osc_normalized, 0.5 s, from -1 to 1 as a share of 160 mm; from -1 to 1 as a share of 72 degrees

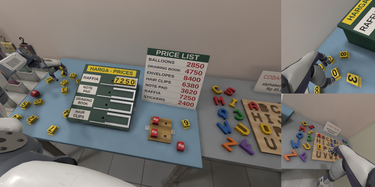R 470 -390 208, 0 0 -100, 98 -18 0, 96, tips 15 -12 123, 21 106 124, 4 106 125, -13 107 122, -28 104 102. L 490 736 67, 0 0 -100, -100 3 0, 45, tips 15 -17 124, 24 -77 125, 6 -77 125, -10 -40 66, -21 -39 59. Base. Head 25 49. Camera 121 33 637, 59 27 -76, 42 -91 0

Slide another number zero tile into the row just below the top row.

[0.000, 0.000, 0.000, 0.000, 0.000, 0.000, -1.00, 0.000, 0.000, 0.000, 0.000, 0.000, 0.000, 0.000, 0.000, 0.000, 0.000, 0.000, 0.000, 0.000, 0.000, 0.000, -0.001, 0.013, -0.060, -0.001, 0.000, 0.012, 0.06, 0.000, 0.000, 0.000, 0.000, 0.000, 0.000, 0.000, 0.000, 0.000, 0.000, 0.000, 0.000, 0.000, 0.000, 0.000, 0.000, 0.000, 0.000, 0.000, 0.000]
